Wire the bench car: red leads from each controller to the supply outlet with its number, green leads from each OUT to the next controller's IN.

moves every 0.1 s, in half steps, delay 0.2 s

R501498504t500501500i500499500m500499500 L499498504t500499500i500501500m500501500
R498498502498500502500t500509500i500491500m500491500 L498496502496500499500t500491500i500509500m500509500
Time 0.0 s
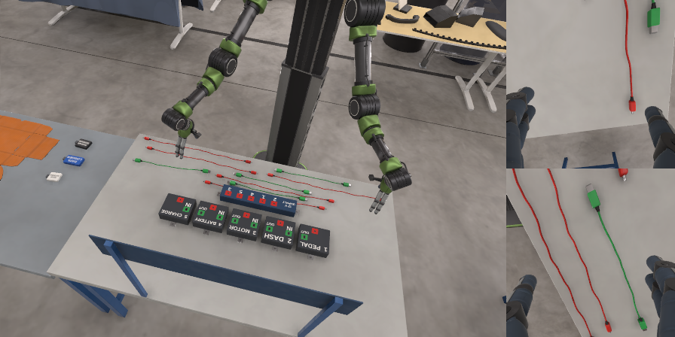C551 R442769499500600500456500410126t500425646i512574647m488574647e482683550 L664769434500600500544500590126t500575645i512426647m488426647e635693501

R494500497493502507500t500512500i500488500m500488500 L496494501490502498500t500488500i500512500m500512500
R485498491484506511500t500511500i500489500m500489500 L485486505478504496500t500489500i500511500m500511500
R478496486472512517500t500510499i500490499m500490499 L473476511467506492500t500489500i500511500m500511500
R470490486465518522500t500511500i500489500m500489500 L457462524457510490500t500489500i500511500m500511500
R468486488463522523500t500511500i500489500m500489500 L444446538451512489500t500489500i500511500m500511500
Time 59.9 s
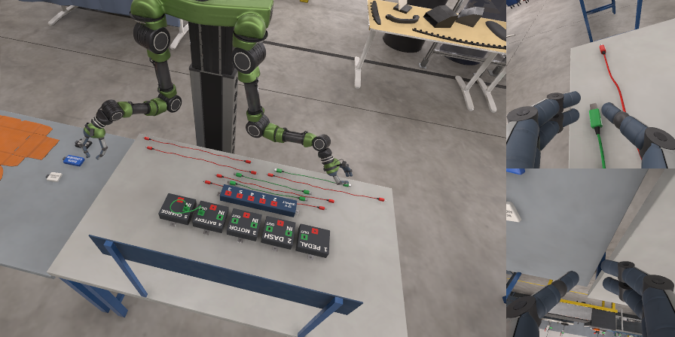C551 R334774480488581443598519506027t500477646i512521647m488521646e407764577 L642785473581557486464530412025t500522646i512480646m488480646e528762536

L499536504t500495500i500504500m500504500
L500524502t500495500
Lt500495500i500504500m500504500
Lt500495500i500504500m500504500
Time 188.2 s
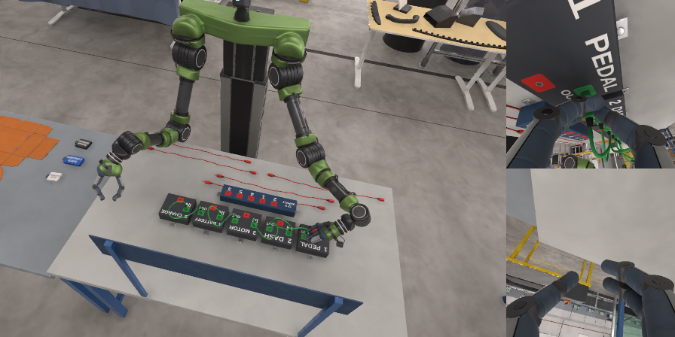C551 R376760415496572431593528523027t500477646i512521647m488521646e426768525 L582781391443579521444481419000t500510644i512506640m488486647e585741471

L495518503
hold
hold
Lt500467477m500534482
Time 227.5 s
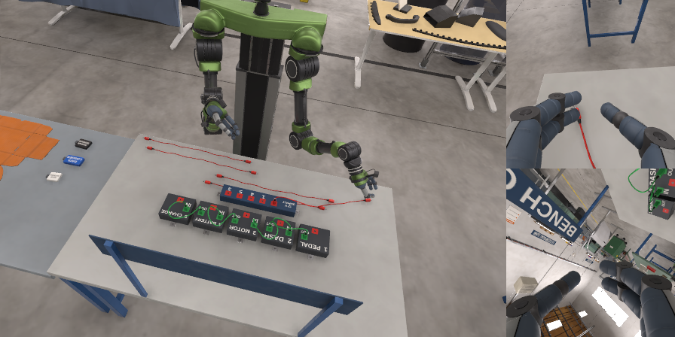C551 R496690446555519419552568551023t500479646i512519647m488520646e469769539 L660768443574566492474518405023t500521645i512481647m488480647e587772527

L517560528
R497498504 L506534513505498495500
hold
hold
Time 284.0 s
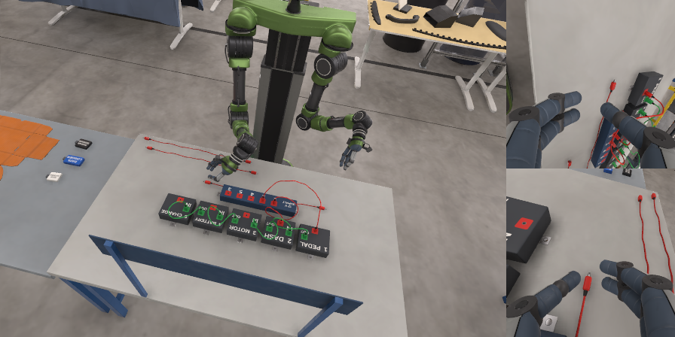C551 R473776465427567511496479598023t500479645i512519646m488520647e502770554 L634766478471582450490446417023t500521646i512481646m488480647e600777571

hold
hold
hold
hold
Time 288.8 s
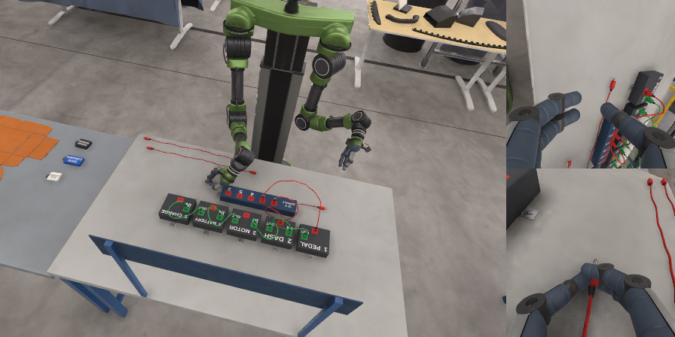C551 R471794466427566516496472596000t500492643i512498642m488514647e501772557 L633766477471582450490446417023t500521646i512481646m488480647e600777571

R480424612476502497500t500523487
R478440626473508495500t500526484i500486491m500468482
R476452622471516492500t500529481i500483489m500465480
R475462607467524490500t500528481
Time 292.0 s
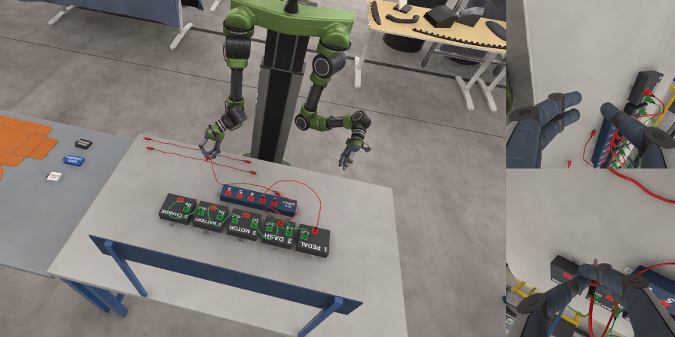C551 R470764478471585456592537513000t500493642i512495641m488514647e498776572 L633766477471582450490446417023t500521646i512481646m488480647e600777571

R601528397470530478500t500525485m500463476
R588546413475526483500
R570562434482522488500
R542562459
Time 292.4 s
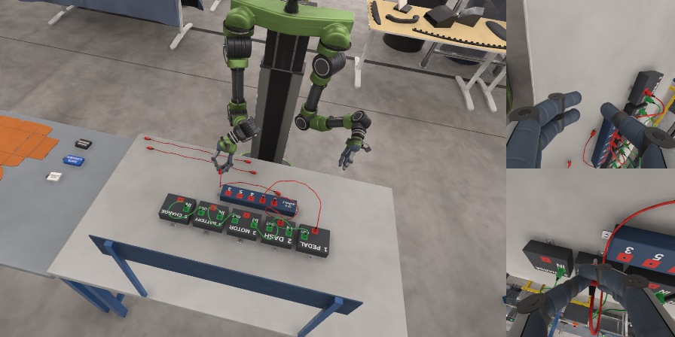C551 R486767461475580445596526493000t500493642i512495641m488514647e503773562 L633766477471582450490446417023t500521646i512481646m488480647e600777571

R522552480493508495500
R507532493
R500518500498500498500
hold
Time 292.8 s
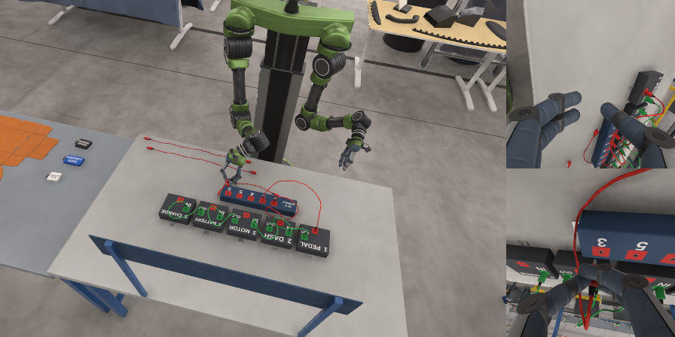C551 R494775453473577442596520483000t500493643i512495641m488514647e506772558 L633766477471582450490446417023t500521646i512481646m488480647e600777571

Rm500462475
hold
hold
R499502496496500501500
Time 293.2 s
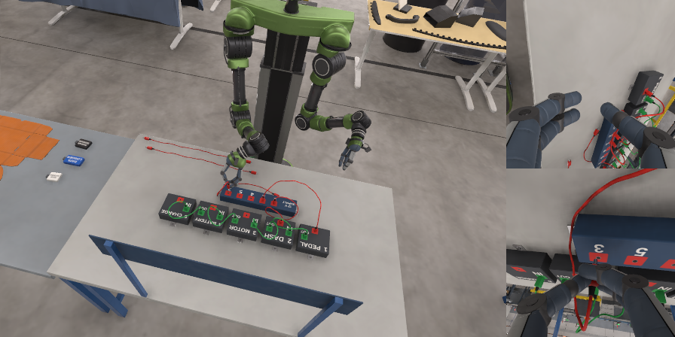C551 R495778452474577441596519482000t500493643i512495641m488514647e505772558 L633766477471582450490446417023t500521646i512481646m488480647e600777571

R500506488491500502500
R499510482489500504500
R499510482489500502500
R498512487491500502500t500525486m500462474
R499512496
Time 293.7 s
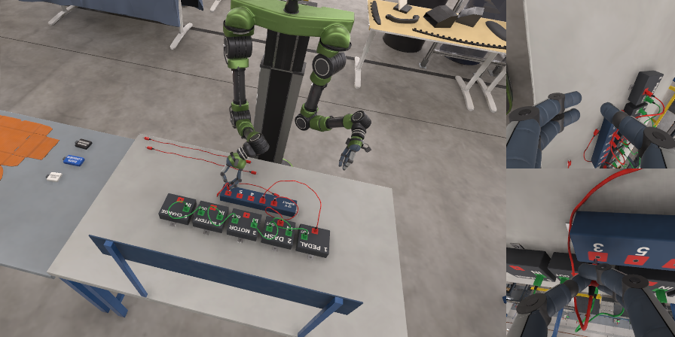C551 R495779450473575439596520481000t500493643i512495641m488514646e505772559 L633766477471582450490446417023t500521646i512481646m488480647e600777571

R498514500
R500512502
hold
hold
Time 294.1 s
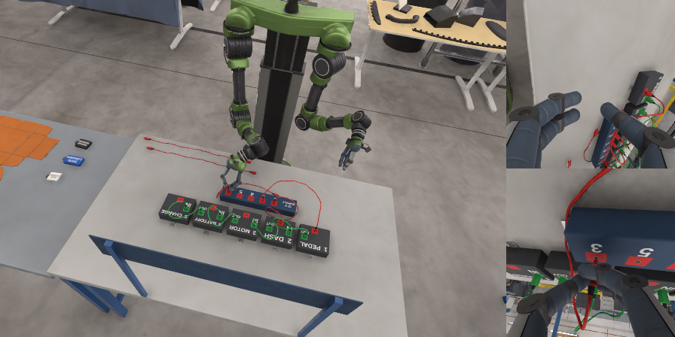C551 R495781448472572437596520481000t500492643i512495641m488513646e505772559 L633766477471582450490446417023t500521646i512481646m488480647e600777571

hold
R496508497
R493512493502500498500
R493516493
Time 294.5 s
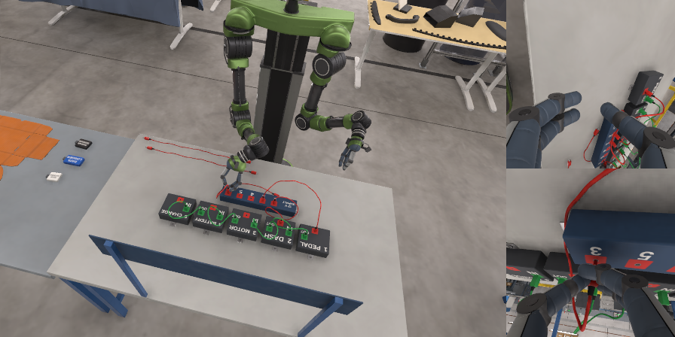C551 R495781449472572436596520481000t500492643i512495641m488513646e505772560 L633766477471582450490446417023t500521646i512481646m488480647e600777571

R493522495
R495522495
R496524497
R496524497
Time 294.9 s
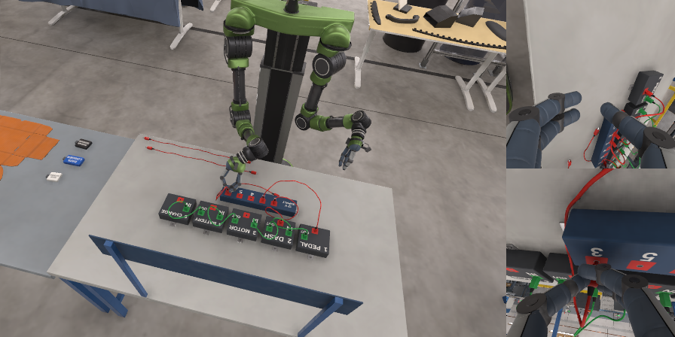C551 R494782448472572437596520481000t500492643i512495641m488513646e505772559 L633766478471582450490446417023t500521646i512481646m488480647e600777571

Rt500531478m500469484
hold
hold
R496516497
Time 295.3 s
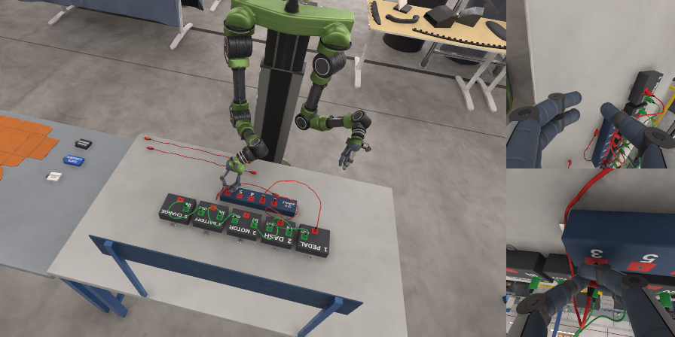C551 R494783448473572436596519481000t500492643i512495641m488513646e505772559 L633766478471582450490446417023t500521646i512481646m488480647e600777571

hold
hold
R498510500
R499498504
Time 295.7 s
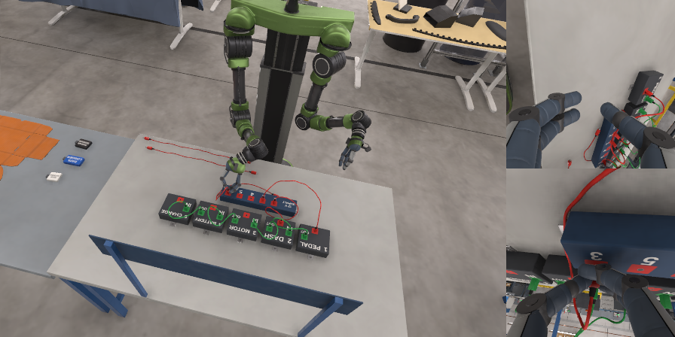C551 R494784448473572436596519481000t500494642i512495641m488514646e505772559 L633766478471582450490446417023t500521646i512481646m488480647e600777571

R499494504
hold
hold
hold
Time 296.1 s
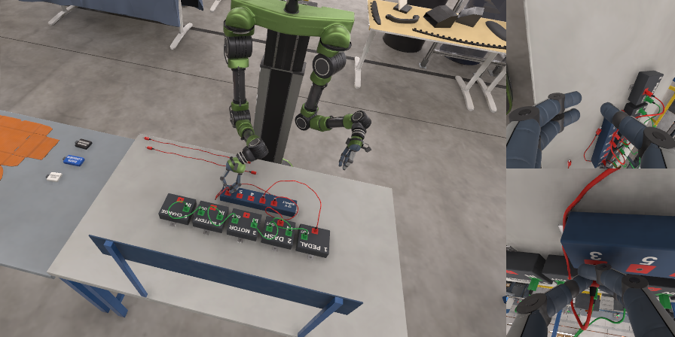C551 R494783448473573437596519481000t500494642i512495641m488515647e505772559 L633766477471582450490446417023t500521646i512481646m488480647e600777571

Rt500527482i500486491m500468483
Rt500514493i500493496m500483494
Rt500499500i500500501m500499500
Rt500499500i500501500m500501500
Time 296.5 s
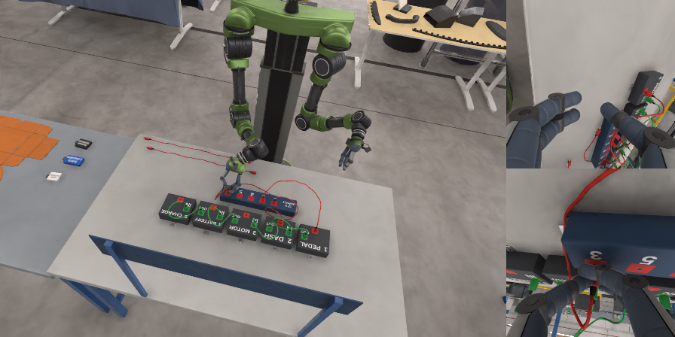C551 R494783448473573437596519481000t500494642i512495641m488515647e505772559 L633766477471582450490446417023t500521646i512481646m488480647e600777570

Rt500498499i500502499m500503499
Rt500501499m500502499
hold
hold
hold
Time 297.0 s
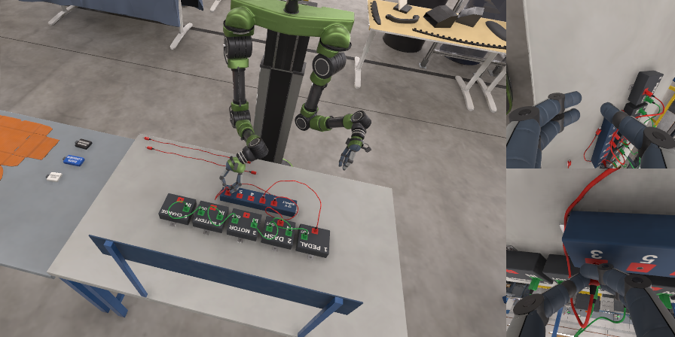C551 R494783448473573437596519481000t500491642i512498641m488519647e505772559 L633766477471582450490446417023t500521646i512481646m488480647e600777571

R501492506 L503498493500502500500
R504480511i500501500 L509496473498504500500
R517462526500498498500m500499500 L520492441498508498500
R537444542499496494500 L530488406498512498500
R563448553500490488500t500499500i500503501 L536486379498516500500
R589466558502486480500t500495502i500512504m500497500 L537484361500518500500
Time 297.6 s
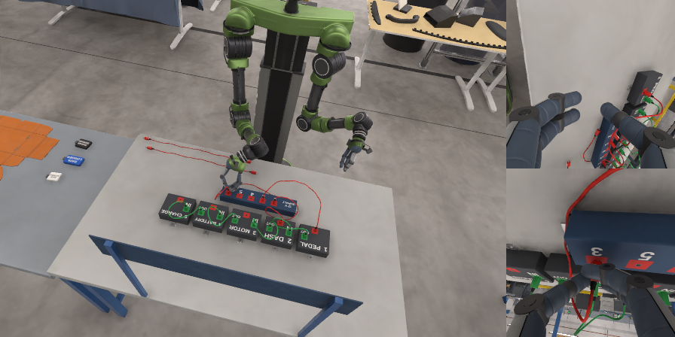C551 R495781449473573437596519481000t500492642i512498641m488519647e505772559 L634765474471582451488446417023t500521646i512481646m488480647e602777568

R602504552505482476500t500493503i500514505 L535482352504518503500
R604542542507480475500i500513505 L529480349505518505500
R586574527507482477500t500496502i500508503 L522482366507516505500
R562594514505486483500 L515486391505512505500
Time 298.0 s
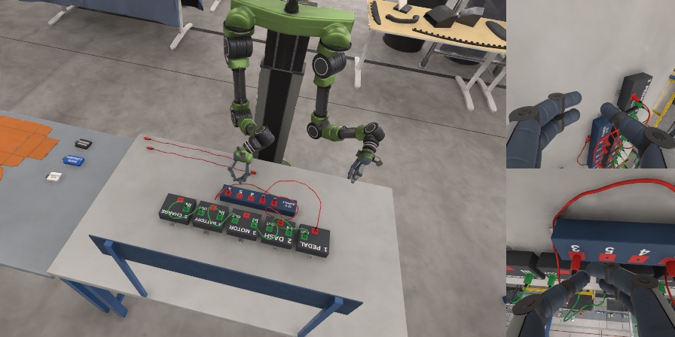C551 R506775457483575436598512487007t500488643i512507644m488516647e507773563 L640764454466582454481446418023t500521646i512481646m488480647e617775551

R536588505504492489500 L508490428504508503500
R516572501 L503492462
R504546501501498496500 L499494485
L498496498500500500500
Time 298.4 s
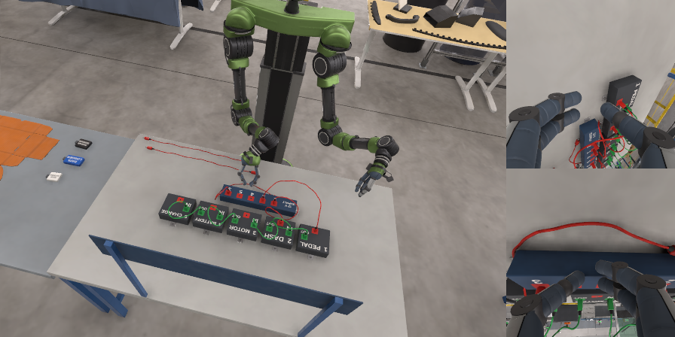C551 R518787460495578438600502495013t500484645i512514647m488515647e506774568 L643762436460583460476448418023t500521646i512481646m488480647e627769534

hold
hold
hold
hold
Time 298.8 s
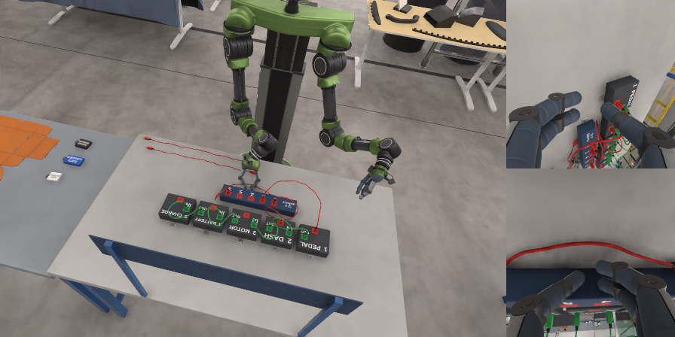C551 R519793460497578438600501496014t500484645i512515647m488515647e506775569 L643761434460583460476449418023t500521646i512481646m488480647e628768532

R501504504
R503508505
R506512509
R511510514
R520506524
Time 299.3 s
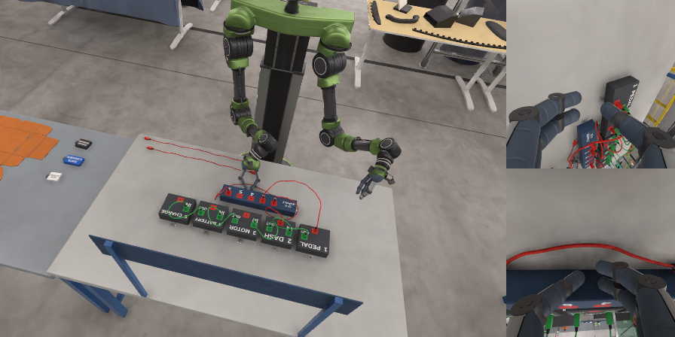C551 R519794460497578438600501496014t500484645i512515647m488515647e506775570 L643762434460583460476449418023t500521646i512481646m488480647e628768532

R526502532
R533502539
R539502542i500502501
R540502544i500503501
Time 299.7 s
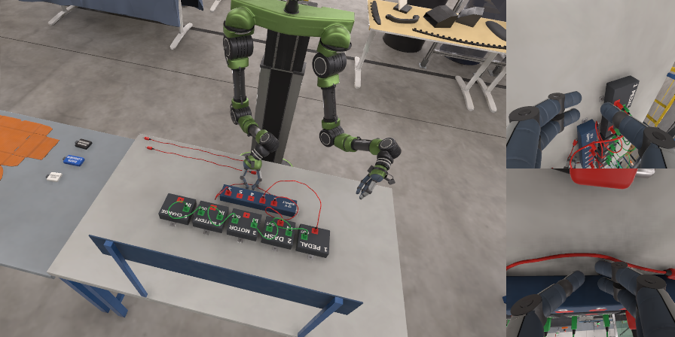C551 R522795462497578438600500496013t500484645i512513646m488515647e505775571 L643761434460583460476449418023t500521646i512481646m488480647e628768532

R540502544
R538500544
R535500541i500504501
R526498532i500505502
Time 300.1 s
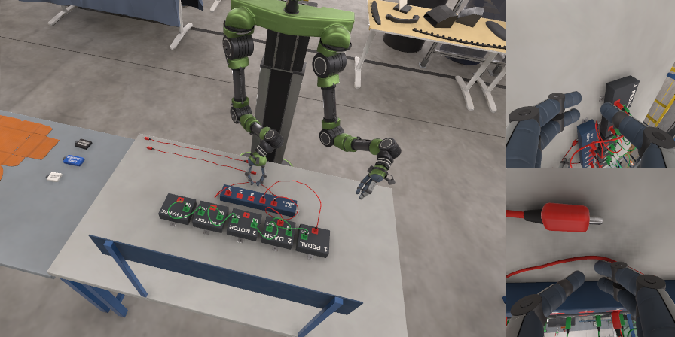C551 R527795467497578438600501496013t500484645i512513646m488515647e506776574 L643762434460583460476449418023t500521646i512481646m488480647e628768532

R517492520
R505478507
R497458495i500503501
R491436492i500499500
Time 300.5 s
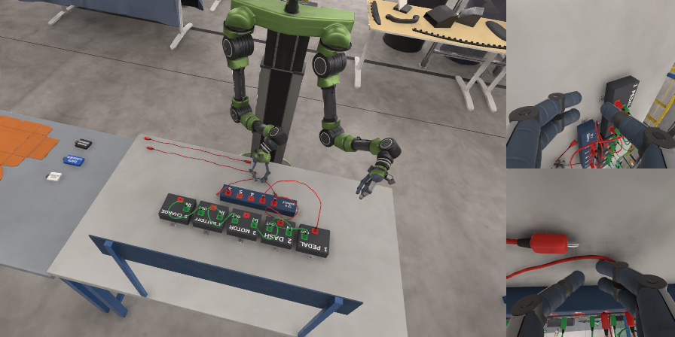C551 R532795473497578438600501496014t500484645i512515647m488515647e506776576 L643762434460583460476449418023t500521646i512481646m488480647e628768532

R491426494i500498499
R493440497
hold
R496482501
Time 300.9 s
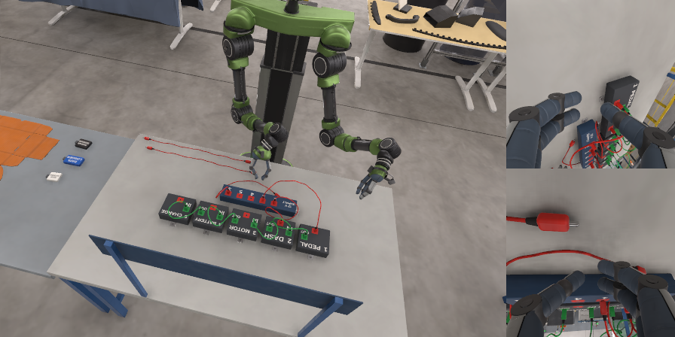C551 R532787472497578438600500496015t500484645i512517647m488515647e507775573 L643762434460583460476449418023t500521646i512481646m488480647e628768532

hold
hold
hold
R500488502498500498500t500495500i500504500m500504500 L491492502499500494500
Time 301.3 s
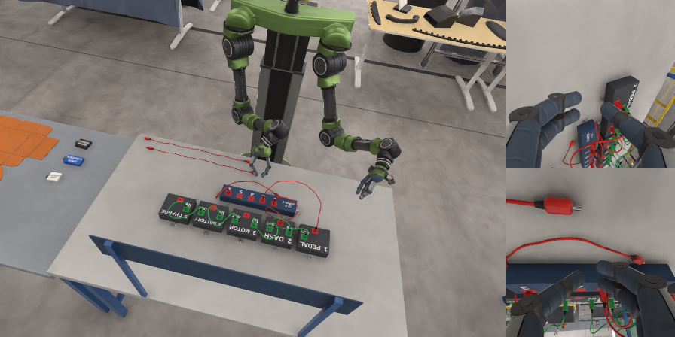C551 R532783472497578438600500496014t500484645i512516647m488515647e508775572 L643762434460583460476449418023t500521646i512481646m488480647e628768532

R500476502495500495500 L481486502499498485500
R497456504489500492500 L464476505495498473500
R495438503483500491500 L447466508493496462500
R487422504480502488500 L435458512491496453500
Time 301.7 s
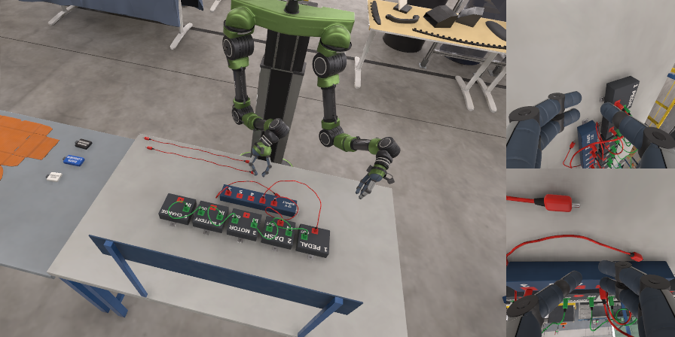C551 R532781472498578437600499496021t500480645i512518647m488518647e508775572 L642761434463584460474449418023t500521646i512481646m488480647e627768532

R476412499476506487500 L428454513491496451500
R449404492474512485500 L435460512492496458500
R425400488472518484500 L447468510494498466500
R404396481472522486500 L466480508496498479500
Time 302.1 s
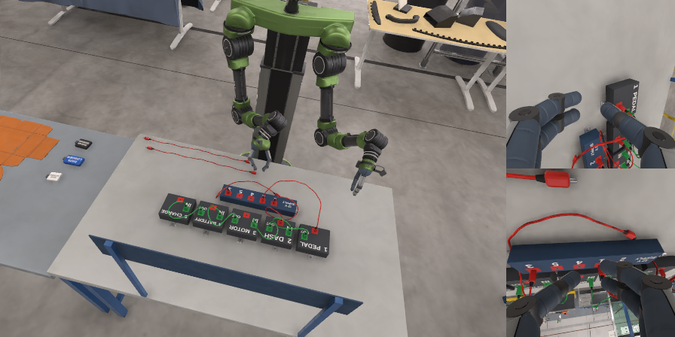C551 R530769472502571430600493495023t500479645i512519647m488519647e508775572 L633755435484588456464453419023t500521646i512481646m488480647e621770533

R392396479472524488500
R386406478475526491500
R384420478479528494500
R384444478485528495500
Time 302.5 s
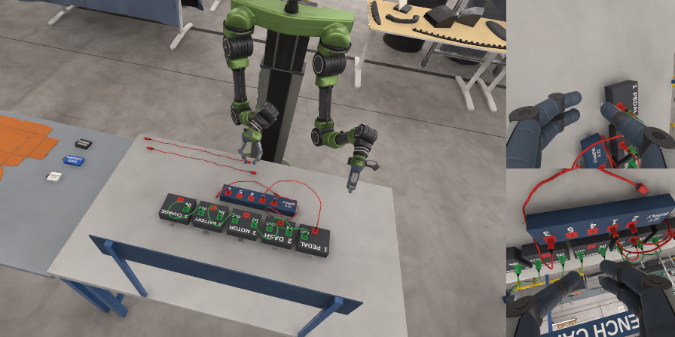C551 R518756469499562421598485487023t500479645i512519647m488519647e507775569 L628752435495589454460456420023t500521646i512481646m488480647e617771533

R384464478490530498500
R384480478496528501500
R385490476500528502500
R385496476502528502500
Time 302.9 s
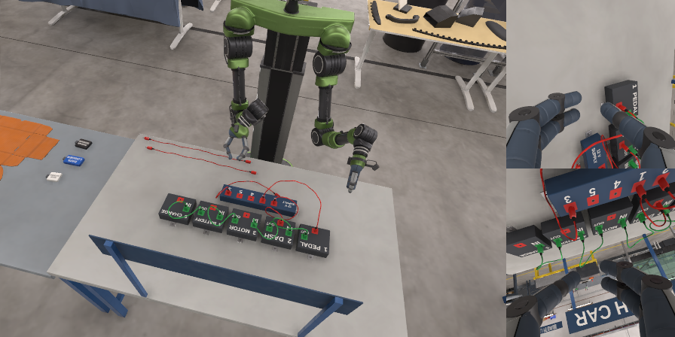C551 R498745464488554417594480473023t500479645i512519647m488519647e505774564 L628752435496589454460456420023t500521646i512481646m488480647e616771533

R385498476502528502500
R382502477504528503500
R382504477506528501500
R384508478508526502500
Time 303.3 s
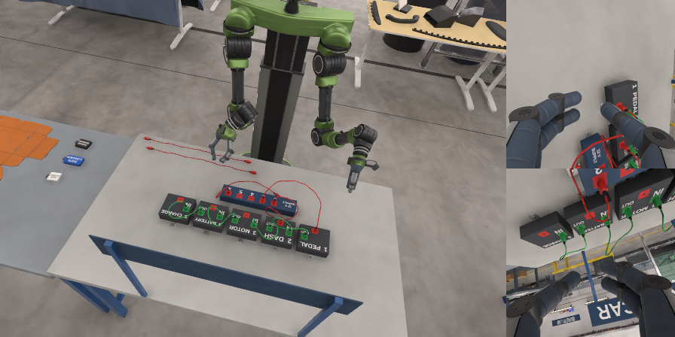C551 R480744460476554420590481460023t500479645i512519647m488519647e502772559 L628752435495589454460456420023t500521646i512481646m488480647e617771533

R388510478508524502500
R406508482508520502500
R427506486506516501500
R456502494
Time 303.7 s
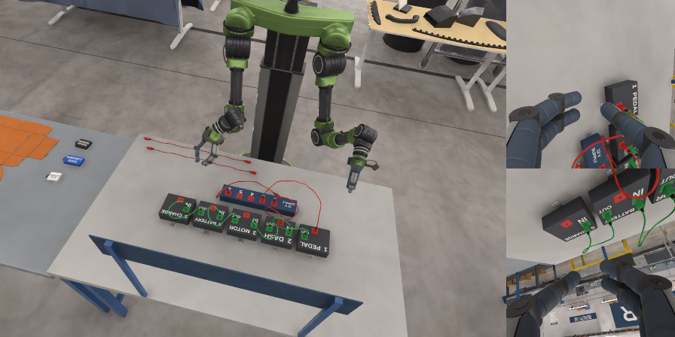C551 R465745457466557425584483449023t500479645i512519647m488519647e498770552 L628752435495589454460456420023t500521646i512481646m488480647e617771533

R478500498
hold
hold
hold
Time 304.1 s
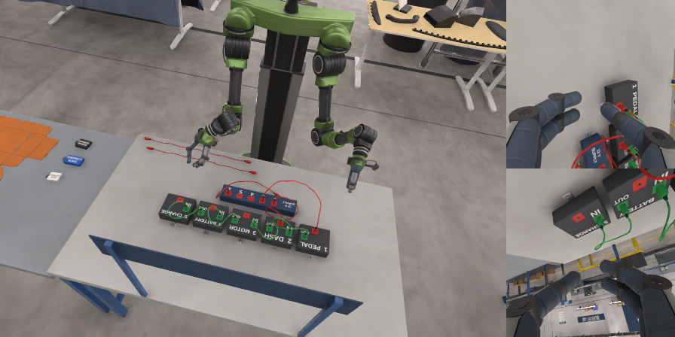C551 R456746455461559429581485443023t500479645i512519647m488519647e495768549 L628752435496589454460456420023t500521646i512481646m488480647e617771533

hold
B500495500
B500485500
B500473500
B500462500
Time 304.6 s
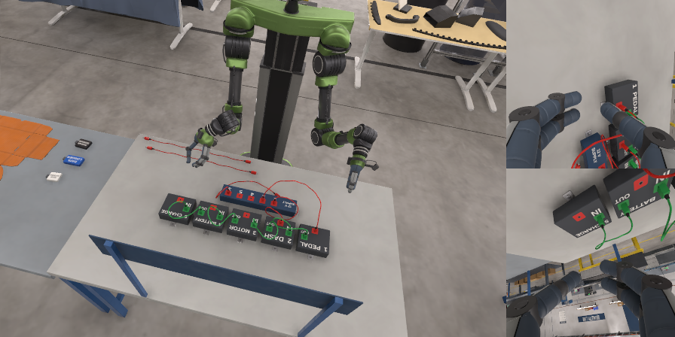C551 R455746455460558429581485443023t500479645i512519647m488519647e495768549 L627752435495589454460456420023t500521646i512481646m488480647e616771533

B500453500
B500444500
B500438500
B500434499
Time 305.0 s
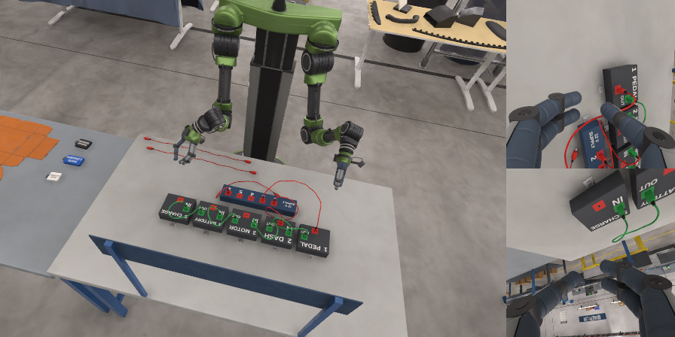C551 R438746459460559429580485443023t500479645i512519647m488519647e480768552 L610752439495589454460456420023t500521646i512481646m488480647e602771536

B500431499
B500430500
B500430500
B500433500
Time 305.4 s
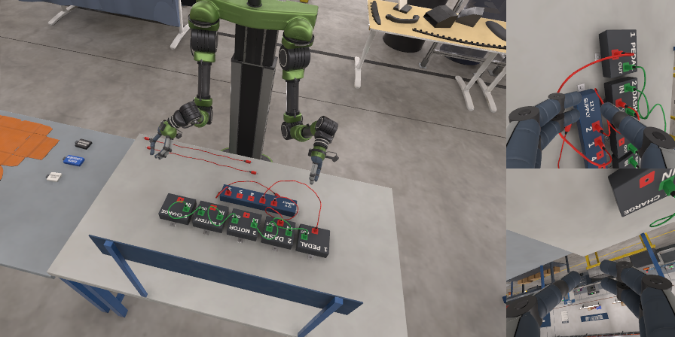C551 R415746464460559429580485442023t500479645i512519647m488519647e454768558 L587752444495589454460456420023t500521646i512481646m488480647e576771542

B500437499
B500444500
B500452500
B500461500
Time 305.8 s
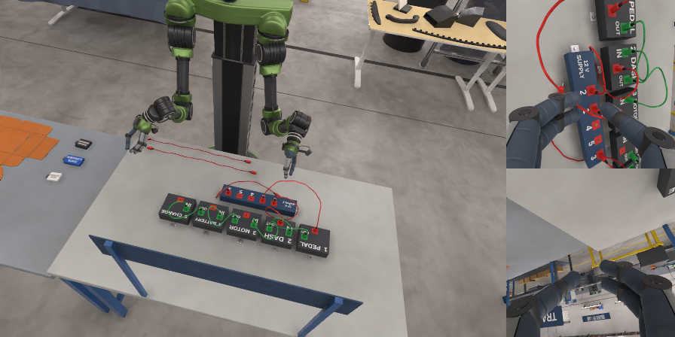C551 R384746471461559429580485442023t500479645i512519647m488519647e427768564 L556752451496589454459456420023t500521646i512481646m488480647e548771548

B500471500
B500482500
hold
hold
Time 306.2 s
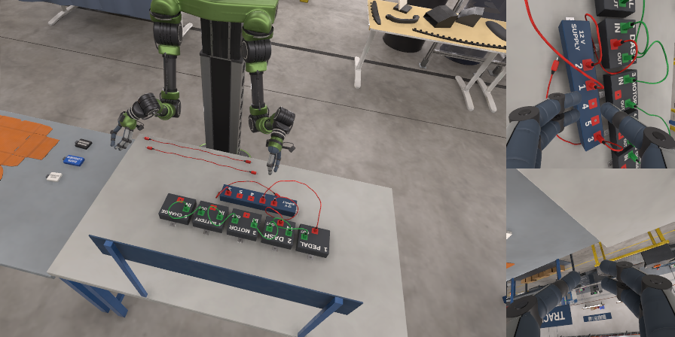C551 R369746474461559429580485443023t500479645i512519647m488519647e410768568 L541752454496589454459456420023t500521646i512481646m488480647e532771552

hold
hold
R495500503
hold
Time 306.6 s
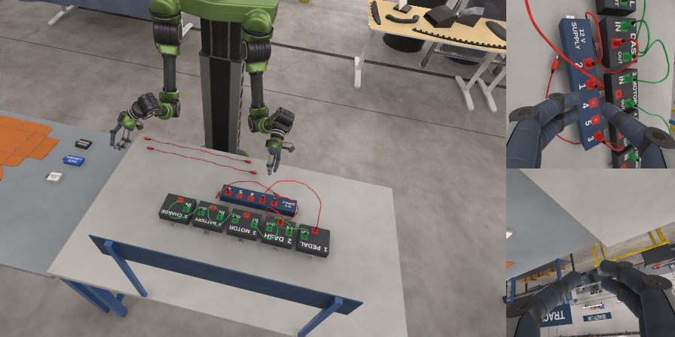C551 R369746474460558429580485443023t500479645i512519647m488519647e409768568 L542752454495589454460456420023t500521646i512481646m488480647e530771552

hold
hold
hold
L494494501497498495500
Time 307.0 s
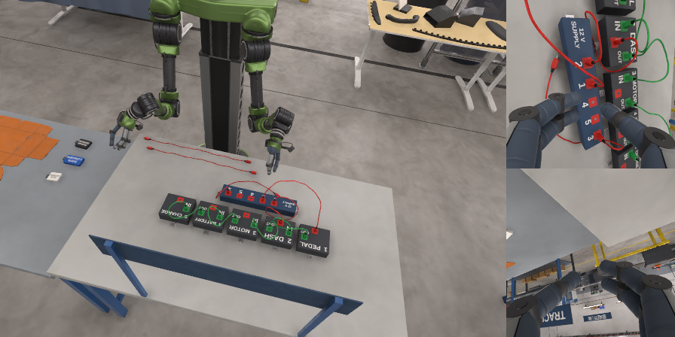C551 R369746474460559429580485442023t500479645i512519647m488519647e409768568 L541752454495589454459456420023t500521646i512481646m488480647e530771552

L484488499494496487500
L465478499492492476500
L453472501490488466500
L443476511490486457500
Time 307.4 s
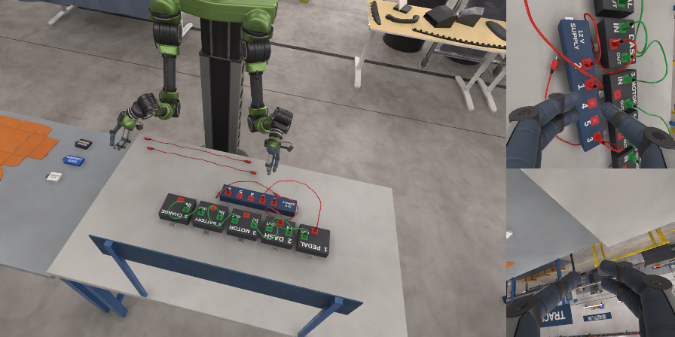C551 R369746474460559429580485442023t500479645i512519647m488519647e408768568 L540751454499588453459456420023t500521646i512481646m488480647e529771552

L440484525493484452500
L441500542499484451500
L445518553506484450500
L453538562513486452500
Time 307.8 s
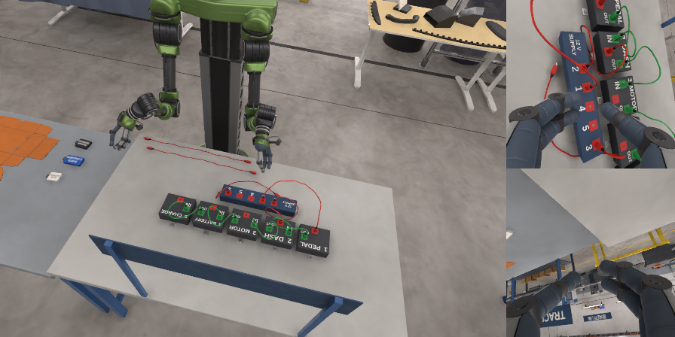C551 R369746474460559429580485442023t500479645i512519647m488519647e408768568 L532748455521584450456462419023t500521646i512481646m488480647e523772554

L461554566521488453500
L470564570527488456500
L477572569530490459500
L481576568532490459500
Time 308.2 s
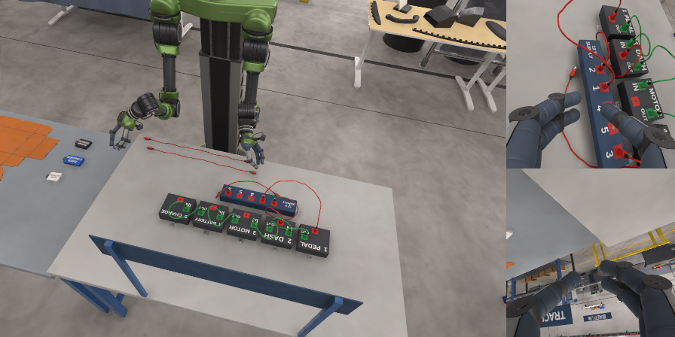C551 R369746474460559429580485442023t500479645i512519647m488519647e408768568 L526754464545579458455480413023t500521646i512481646m488480647e516775562

L485578568532492459500
L489578567534492460500
L491576566534494460500
L495576558531494465500
